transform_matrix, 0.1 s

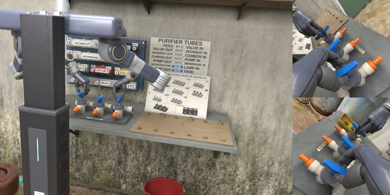R 491 -123 135, 0 0 -100, -14 99 0, 14, tips 15 31 124, 25 60 125, 5 60 125, -10 42 56, -22 42 51. L 486 124 134, 0 0 -100, 13 99 0, 14, tips 15 -33 123, 23 -61 125, 5 -61 124, -10 -43 56, -22 -42 51. Base. Camera -1054 -599 582, 95 19 -26, 21 -97 7
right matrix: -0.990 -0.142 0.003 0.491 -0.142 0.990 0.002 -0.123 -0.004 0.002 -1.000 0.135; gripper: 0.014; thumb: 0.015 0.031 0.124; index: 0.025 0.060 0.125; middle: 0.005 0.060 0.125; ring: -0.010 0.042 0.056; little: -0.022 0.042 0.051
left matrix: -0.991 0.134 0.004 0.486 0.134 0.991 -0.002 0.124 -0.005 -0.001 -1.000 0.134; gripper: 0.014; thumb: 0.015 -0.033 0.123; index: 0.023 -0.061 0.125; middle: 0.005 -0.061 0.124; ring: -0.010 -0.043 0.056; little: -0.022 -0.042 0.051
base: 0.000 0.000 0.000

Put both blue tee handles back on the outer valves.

right matrix: -0.990 -0.143 0.003 0.494 -0.143 0.990 0.001 -0.122 -0.003 0.001 -1.000 0.134; gripper: 0.000; thumb: 0.018 0.061 0.112; index: 0.021 0.043 0.119; middle: 0.005 0.046 0.118; little: -0.021 0.041 0.052
left matrix: -0.991 0.133 0.003 0.490 0.133 0.991 -0.001 0.124 -0.003 0.000 -1.000 0.131; gripper: 0.000; thumb: 0.017 -0.060 0.112; index: 0.021 -0.047 0.120; middle: 0.005 -0.049 0.119; little: -0.021 -0.042 0.051
